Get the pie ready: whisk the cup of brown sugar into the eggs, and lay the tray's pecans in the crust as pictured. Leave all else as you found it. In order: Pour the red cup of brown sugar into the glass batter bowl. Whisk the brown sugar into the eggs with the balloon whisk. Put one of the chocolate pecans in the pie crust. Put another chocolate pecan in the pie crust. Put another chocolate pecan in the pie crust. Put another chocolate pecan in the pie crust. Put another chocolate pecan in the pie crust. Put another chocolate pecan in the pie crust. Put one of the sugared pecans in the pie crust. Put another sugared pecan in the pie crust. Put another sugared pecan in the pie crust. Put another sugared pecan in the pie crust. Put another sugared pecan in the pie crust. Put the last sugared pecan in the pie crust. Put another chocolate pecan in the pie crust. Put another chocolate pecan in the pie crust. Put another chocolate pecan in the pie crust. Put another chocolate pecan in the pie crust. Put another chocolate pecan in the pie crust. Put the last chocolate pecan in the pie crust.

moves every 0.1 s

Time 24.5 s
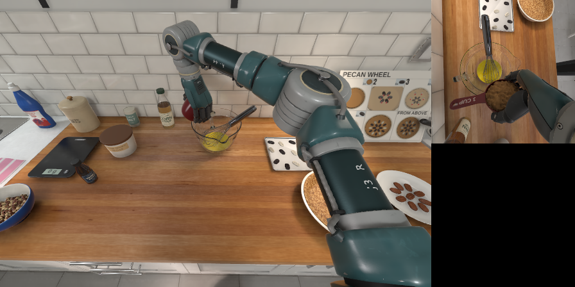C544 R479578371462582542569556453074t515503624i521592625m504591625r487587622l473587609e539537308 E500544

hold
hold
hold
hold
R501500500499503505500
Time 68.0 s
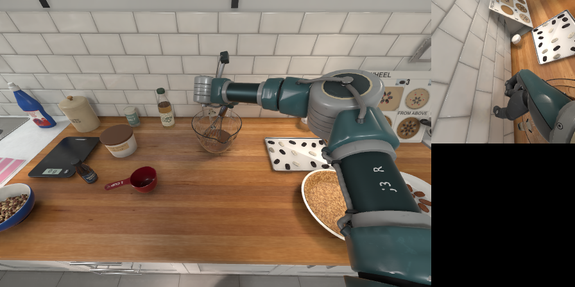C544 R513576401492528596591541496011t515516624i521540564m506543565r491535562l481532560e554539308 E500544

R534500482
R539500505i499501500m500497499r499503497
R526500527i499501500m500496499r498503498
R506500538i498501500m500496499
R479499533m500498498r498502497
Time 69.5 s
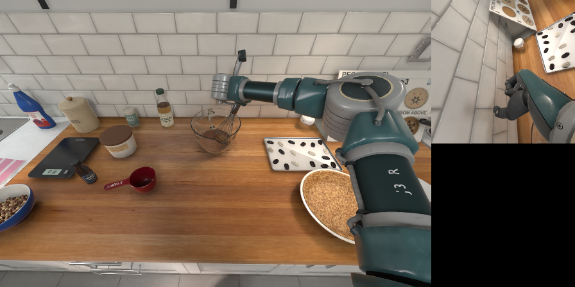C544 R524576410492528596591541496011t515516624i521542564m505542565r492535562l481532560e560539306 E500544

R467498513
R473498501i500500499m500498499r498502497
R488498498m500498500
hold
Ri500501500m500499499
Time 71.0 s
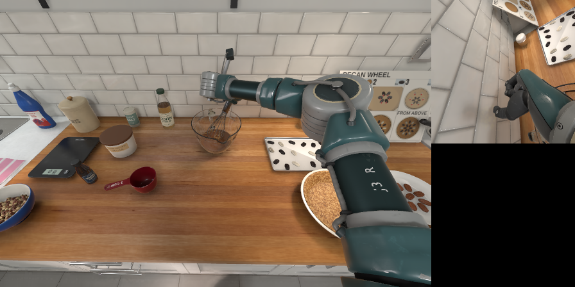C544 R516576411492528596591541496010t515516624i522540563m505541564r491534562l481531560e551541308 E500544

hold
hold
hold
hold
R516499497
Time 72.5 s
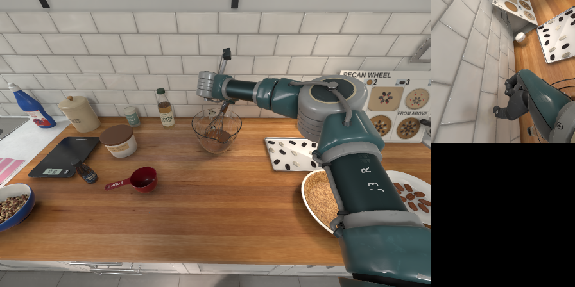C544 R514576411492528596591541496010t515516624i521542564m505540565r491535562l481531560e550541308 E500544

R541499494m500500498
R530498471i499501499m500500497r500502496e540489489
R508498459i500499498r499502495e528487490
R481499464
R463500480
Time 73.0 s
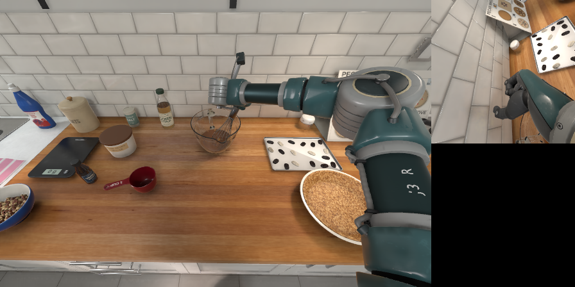C544 R520575399492528596591541496011t515516624i520543564m506540564r490535562l481531560e563536305 E500544

R459501505
R469500526i501499500m500501500r500502497
R493500537i501498500r500502496
R516499534i502497499m500502499
R536498516r500502495
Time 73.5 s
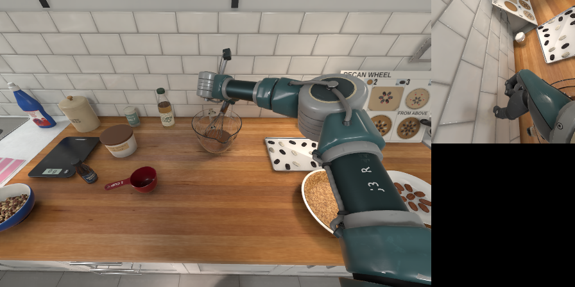C544 R515576412492529596591541496010t515516624i522541564m505541565r491535562l481532560e550541308 E500544

R541497494i500499498m500501497
R529497472i498501498m500501496r499501494
R508498459
R481500464
R463500480i500502501m500499500r500503498
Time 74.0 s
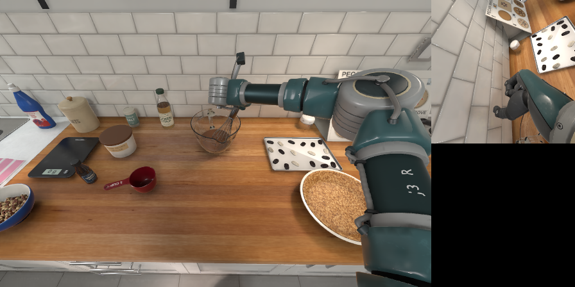C544 R522575400492527596591542496010t515516624i520541563m506541564r490534562l481531560e563537305 E500544

R458501505i501504501
R469500526i501505501
R493499537r499502496
R517499534i500500499m499500498r499502495
R536498516i500496498m499501497r499501494
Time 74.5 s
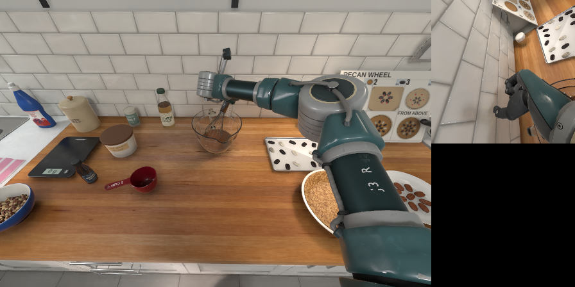C544 R515576412492528596591541496011t515516624i521545564m505540565r490535562l481531560e550541308 E500544

R541498494
R529498471
R508498459i499499500m501500500r500503497e529488490
R482499465i499500500m501501499e504491497
R463500480m502501499
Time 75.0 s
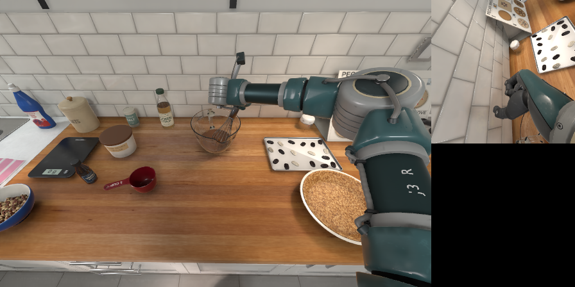C544 R520575399492528596591541496010t515516624i520542564m506540565r491535563l481531560e563537305 E500544

R459502505i499501499m501501498
R469501526m501501497r500502495
R493499537i500501498m499501497
R516498534
R535498516
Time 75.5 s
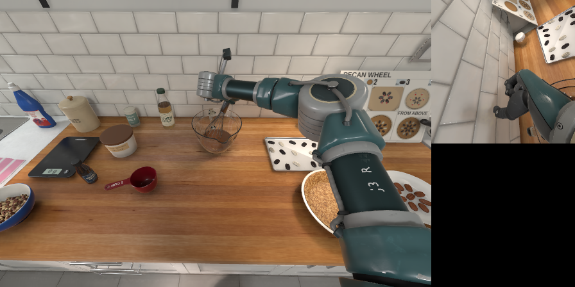C544 R514576411492529596591541496011t515516624i520543564m506541564r491535562l481532560e550541308 E500544

R541498494
R530497472
R509498460
R481499464
R463500480
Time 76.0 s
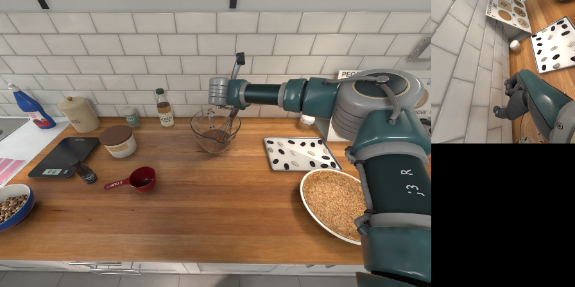C544 R520575399492528596591541496011t515516624i520543563m506541564r491535562l481531560e563537305 E500544

R459501505
R469500526
R493499536
R516499534
R536498516
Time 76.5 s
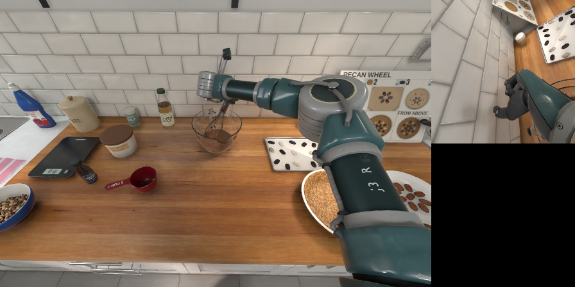C544 R515576412492528596591541496011t515516624i520543564m506541564r491535562l481532560e550541308 E500544

R541499494
R530498472
R508498460e528488490
R481499464
R463500479
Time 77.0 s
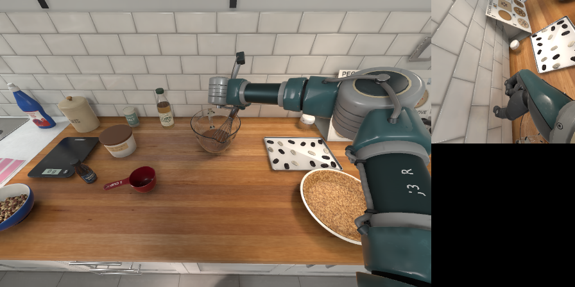C544 R520575399491528596591541496011t515516624i520543563m506541564r491535562l481531560e563537305 E500544

R459501505
R470500526
R494499533
R516499528
R519498516
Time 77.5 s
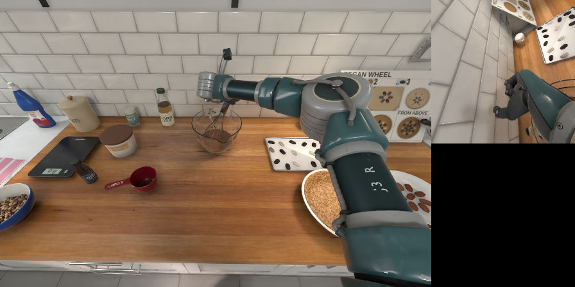C544 R515576411492528596591541495011t515516624i520543563m506541564r491535562l481532560e551540308 E500544

hold
R500498499
hold
hold
hold
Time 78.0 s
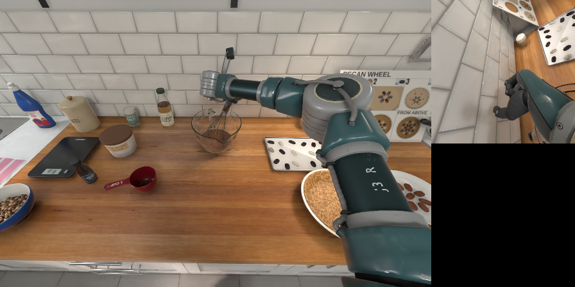C544 R516576411492528596591541496011t515516624i520543563m506541564r491535562l481532560e551540308 E500544

hold
hold
R486499486
R477499474
R490498465
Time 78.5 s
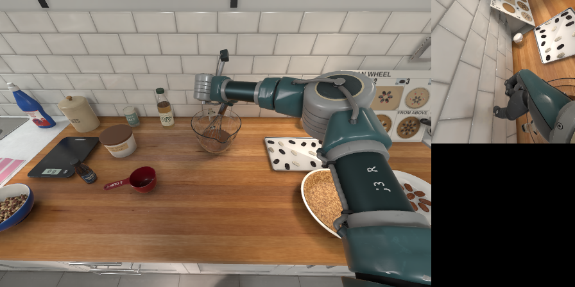C544 R510576405491528596591541496011t515516624i520543563m506541564r491535562l481532560e551539308 E500544

R515499465
R536500482
R541500504
R527500527
R506500538
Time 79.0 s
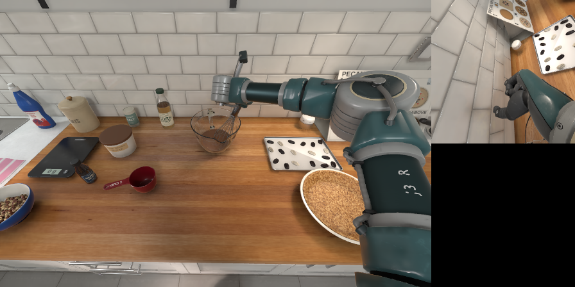C544 R524576406492528596591541496011t515516624i520543564m506541564r491535562l481531560e563538305 E500544

R479500533
R463499517
R460498491
R471498470
R495498460e517487495
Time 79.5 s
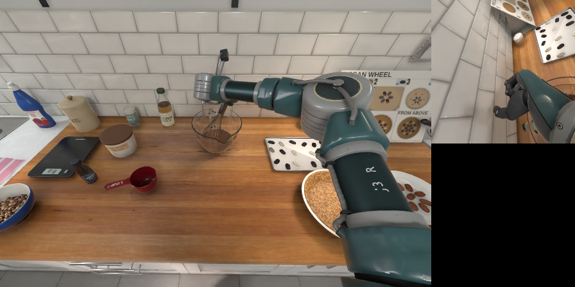C544 R511576405492528596591541496011t515516624i520543563m506541564r491535562l481531560e551540308 E500544

R518499463
R535500482
R539500505
R526500527
R506500538
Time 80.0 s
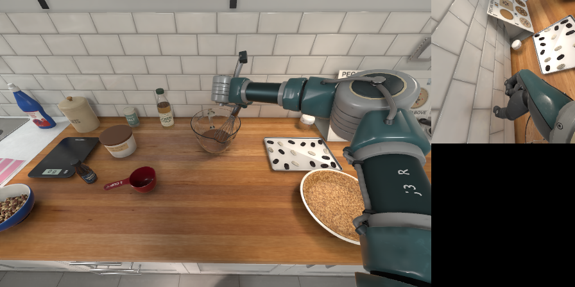C544 R524576404492528596591541496011t515516624i520543564m506541564r491535562l481531560e563538305 E500544

R479500533
R463499517
R460499491
R470497470
R494498460
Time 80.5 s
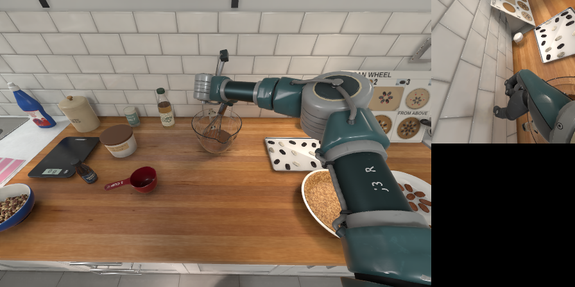C544 R511576405492528596591541496011t515516624i520543563m506541564r491535562l481531560e551540308 E500544

R518498463
R535500482
R539500505
R526500527
R506500538
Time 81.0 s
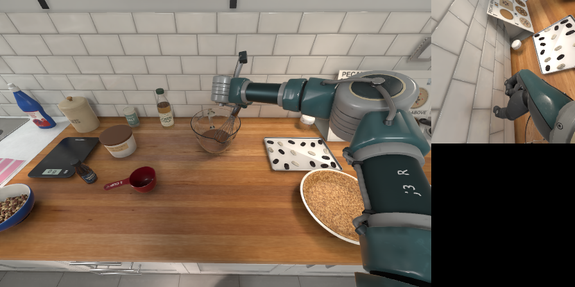C544 R524576406492528596591541496011t515516624i520543564m506541564r491535562l481531560e563538305 E500544

R479499532
R463499517
R460498491
R470498470
R495498460
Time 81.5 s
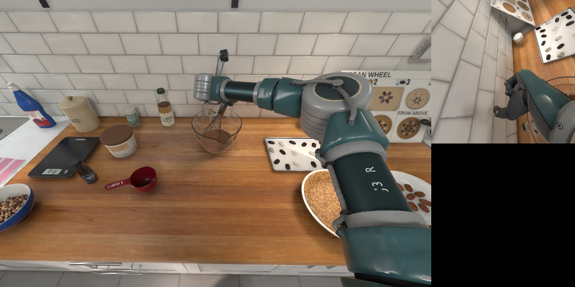C544 R511576407492528596591541496011t515516624i520543563m506541564r491535562l481531560e551540308 E500544

R518499463e532489492
R535500482e535491490
R539500504
R526500527
R506500538
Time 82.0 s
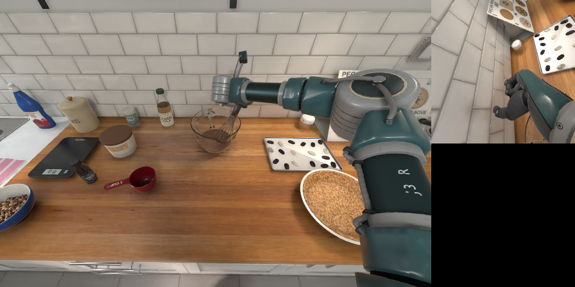C544 R524576406492528596591541496011t515516624i520543563m506541564r491535562l481531560e562537305 E500544

R480500533
R463499517
R460498491
R470497470
R494498460
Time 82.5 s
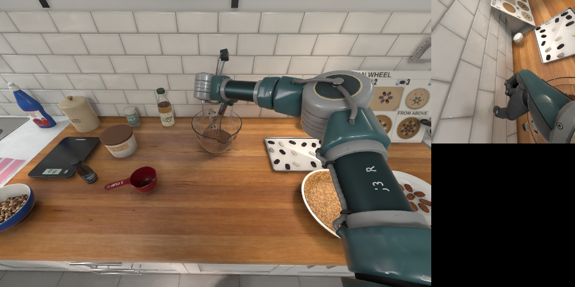C544 R511576405492528596591541496011t515516624i520543563m505541564r491535562l481531560e551539308 E500544

R517500463i501499501m500499500r499502497
R535501482i502498501m500498500r498502496
R539501505i502497501
R525501527m500499499r498501495
R505500538i499499500m500500498r498501494
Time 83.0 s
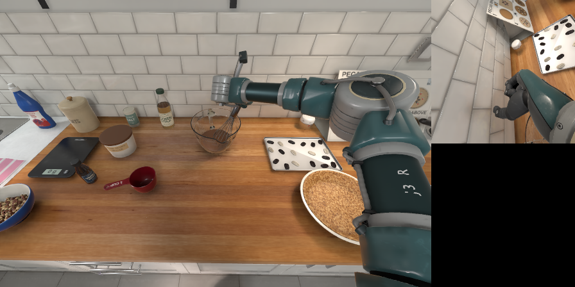C544 R524576406492528596591542495009t515516624i522540565m505539565r490535562l480531560e562538305 E500544

R480499532i498502498m500501497r499501493
R463499517
R460499491
R470499471i500501500m500501500r501503498
R495498460i501502500m500502500r502503498
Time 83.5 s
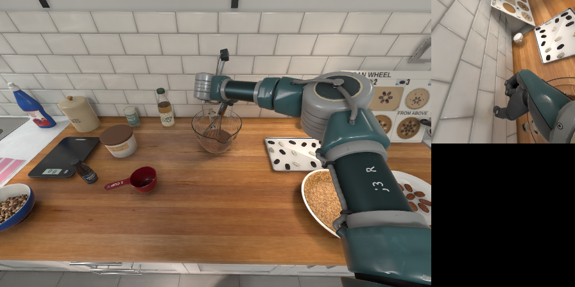C544 R511576405492529595591541496010t515516624i520542564m505540564r491535562l480531560e551540308 E500544

R517500463501500500500m500503500r502503498
R533501482m500503499r501502496e534493491
R538501505i500500499m500502498r499501495e525498493
R525500527i500499499m500500497r497500493
R506500537
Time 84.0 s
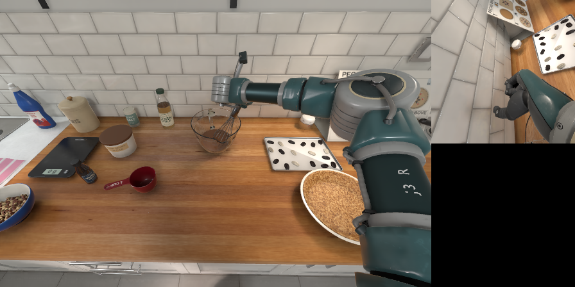C544 R524576406492528596591541496011t515516624i521543564m505542564r490535562l481531560e562537305 E500544

R481499529
R468498513
R473499501i499499500m500498500r500503497
Rr501503497
R499499499i499499499m500498499
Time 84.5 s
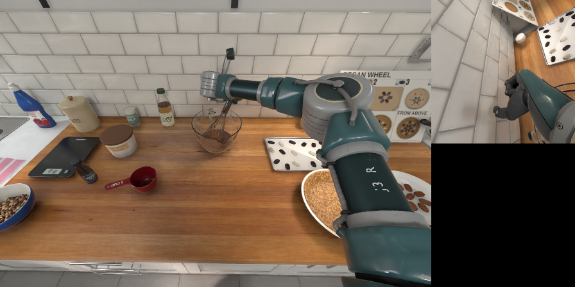C544 R516576411492528596591541496010t515516624i520542564m505540565r491535563l481531560e552540308 E500544

Rm500499498
Ri500500498m500500497r500502495
Ri500501498m500501497r499501494
hold
hold
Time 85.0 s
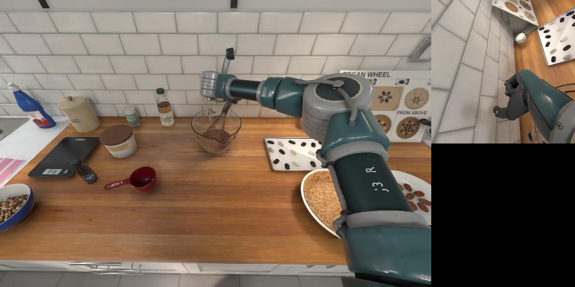C544 R516576411492528596591541496010t515516624i520542563m505539564r491535562l481531560e551540308 E500544

Ri501500500m500501500r499502497
Ri501500501m500502500
Rm500503500
Rr499502495
Ri500501499m500502498
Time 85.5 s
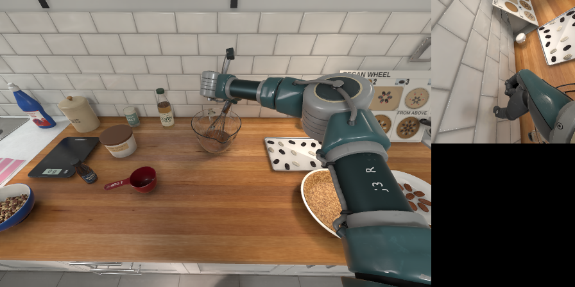C544 R516576411492528596591541496011t515516624i521542564m505542565r490535562l481531560e551540308 E500544

Rm500500497r500501494
hold
R504501496500503502500
R511504492499507505500i500499500m500499500r499502497
R517507488498510508500i499499499m500498499
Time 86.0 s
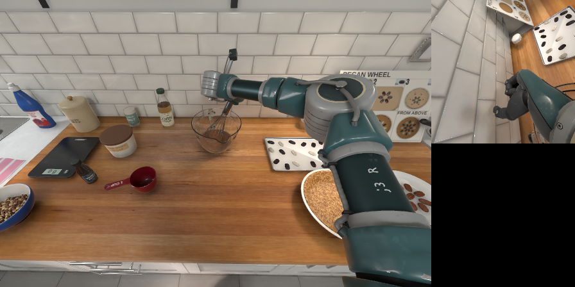C544 R519577410496529596589545490010t515516624i521542564m505541565r490535562l481531560e552541308 E500544

R521509485497512510500i499498499m500498499
R522512482496514512500i499499498m500498498r500502495
R521514480496515512500
R519516480496514512500i500501498m500501497r500501494
R517516480496513511500
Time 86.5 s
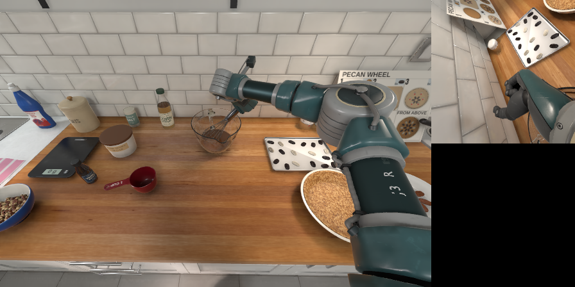C544 R530584402510535593574559469009t515516624i520541563m505538564r491535561l481532560e560543307 E500544

R513516482497511510500
R509515485498509508500i501501501m500501501r499503499
R505514489499507505500i501501502m500502502r499504500
R501511493499505503500i501501503m500503502r499504500
R498507496m500503500
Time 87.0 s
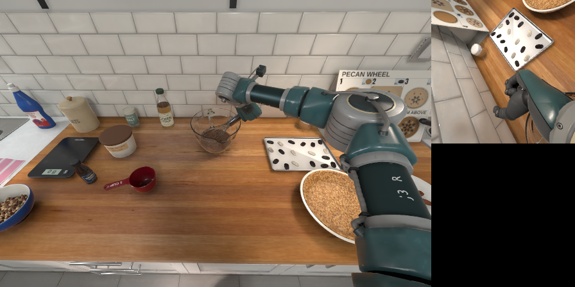C544 R536591395519542589560567456011t515516624i521543565m505542566r490536563l481532560e565546306 E500544

Rm500502498r499502496
R499500498i500499498m500500496r499501493
hold
hold
Ri499500498m500497499r501502495
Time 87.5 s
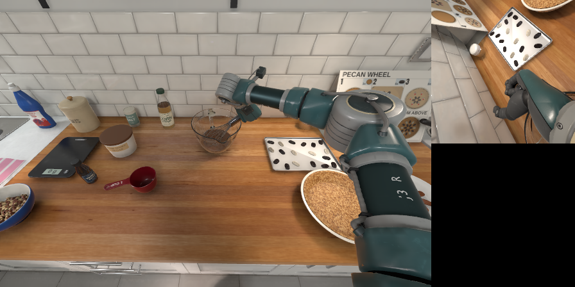C544 R536592395519541589560567456011t515516624i521542564m505542564r490536562l480531560e565546306 E500544

Ri498500498m500496499r501501494
Ri498500497m500496498r502501493
Ri499501497m500498497
Rm500500497r501501493
Ri501501498m500503498r499501493
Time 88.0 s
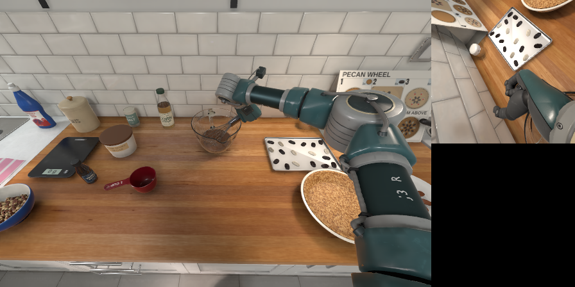C544 R536592395519541589560567456009t515516624i519542563m505538564r491535562l481531560e565546306 E500544

hold
Ri501500500m500502500r499501498
Ri499500500m500499500r500501499
Rt500499500r501500500l500500501
Rt500498500r501500499l499500500
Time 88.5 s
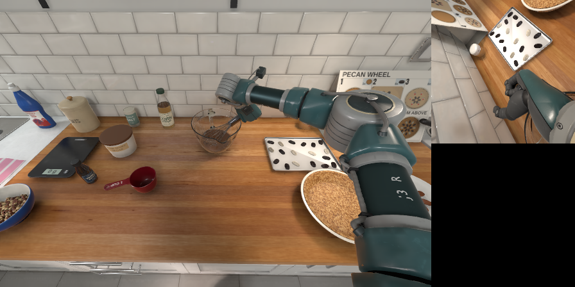C544 R536592395519541589560567456009t515515624i519542564m505538565r491534563l480531561e565546306 E500544

Rt500497500i500501500m500501500r500501499l499501501
Rt500497500r499502500
Rt500493500i501498518m500504523r498504523l499506522
Rt500491500i502515550m499524549r496526549l496531544
Ri503533555m499541552r497548551l495544543
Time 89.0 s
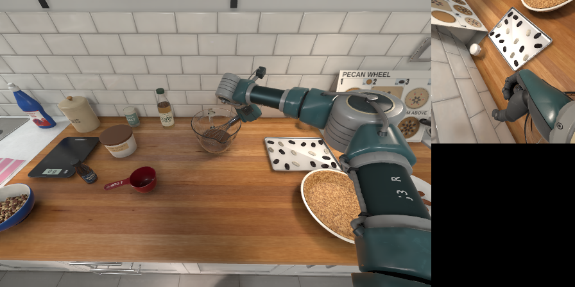C544 R536592395519541589560567456025t515507624i521544602m505549603r489546602l478547597e565546306 E500544

Rt500497500i501534536m499535531r497536531l496541524
Rt501501500i500527512m500522511r500521510l497525506
Rt500503500i499515503m500510504r500510502l499514500
R499499498t500503500i500510502m500507503r500509501l499508499
R498496492i500505501m500505502l499505499
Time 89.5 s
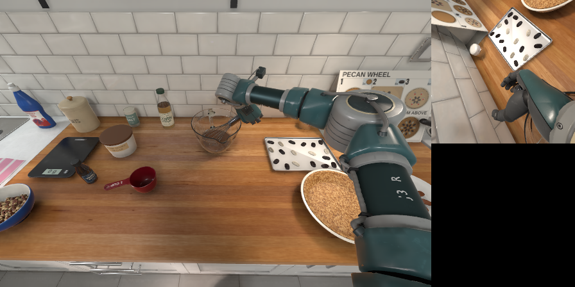C544 R536592395519541589560566456060t515508624i521583625m504583625r487584621l473585610e565546306 E500544

R496492485i500503500r500503500
R494488477l500502500
R493486471l500501500
R492484466
R491483464
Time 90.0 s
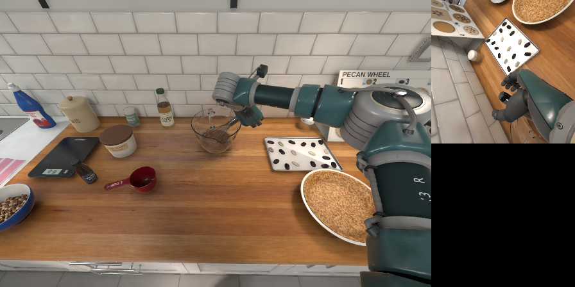C544 R533586383519541589561567456062t515508624i521585625m504585626r487586621l473588609e571542303 E500544

R492483466
R493486471e506489495
R495491482
hold
hold
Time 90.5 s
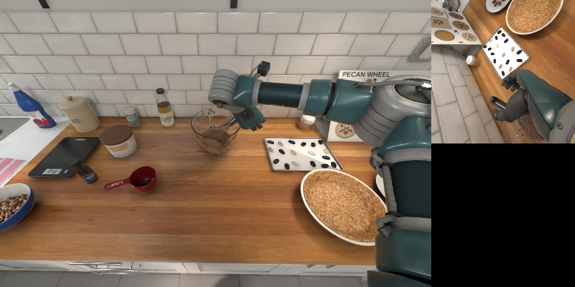C544 R531580372519541589560567456062t515508624i521585625m504585626r487586621l473588609e574538301 E500544

hold
R499499499
R499495498e500497500
R499488499e500490500
R499480499e500483500
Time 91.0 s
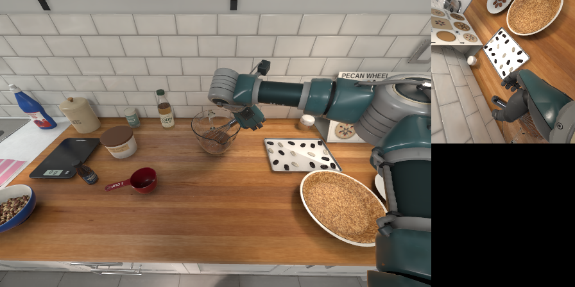C544 R531580372519541589560567456062t515508624i521585625m504585626r487586621l473588609e574538301 E500544

R499474499e500479500
R499475498e500478500
R499478499e500479500
R499480499e500480500
R498479499e500481500
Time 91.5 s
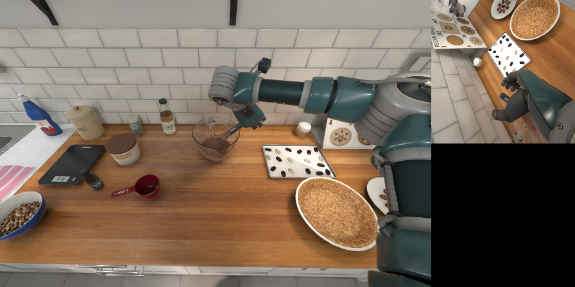C544 R531579372519541589560567456062t515508624i521585625m504585626r487586621l473588609e574537301 E500544

R498479499e500481500
R499480499e500482500
R499482499e500483500
R499484498e500484501
R499482498e500482501
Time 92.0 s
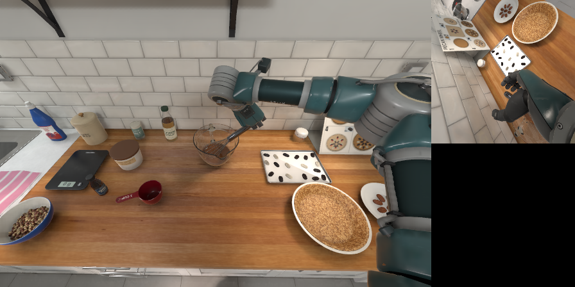C544 R531579372519541589560567456062t515508624i521585625m504585626r487586621l473588609e574538301 E500544

R499484499e500482501
R499490499e500489501
hold
hold
hold
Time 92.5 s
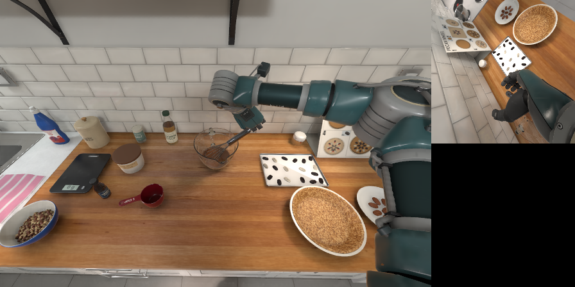C544 R531581372519541589560567456062t515508624i521585625m504585626r487586621l473588609e574538301 E500544

hold
hold
B500497501
B499491503
B498481506
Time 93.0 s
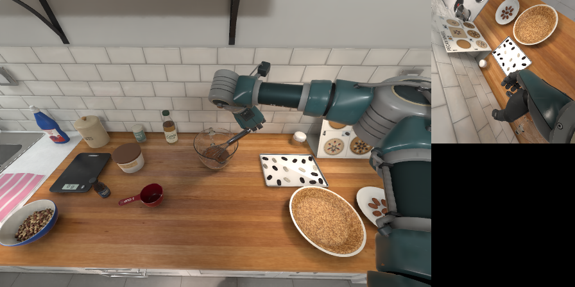C544 R531581372519541589561566456062t515508624i521585625m504585626r487586621l473588609e575538301 E500544

B498472508
B497463510
B497457512
B496452514
B496449516
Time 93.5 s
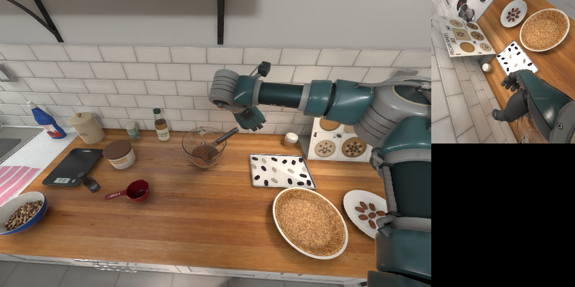C544 R531581372519541589560567456062t515508624i521585625m504585626r487586621l473588609e572538301 E500544

B496448516
B497449516
B497452514
B497456513
B497462511
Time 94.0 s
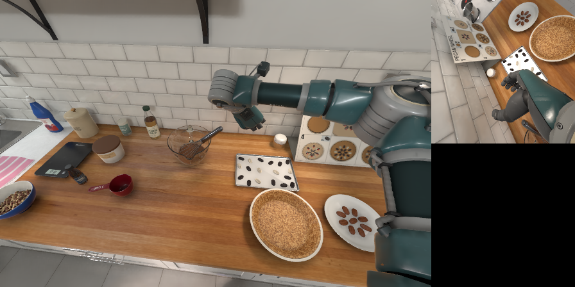C544 R531581372519541589560567456062t515508624i521585625m504585626r487586621l473588609e573538301 E500544

B497469510
B498478507
B499487504
hold
hold
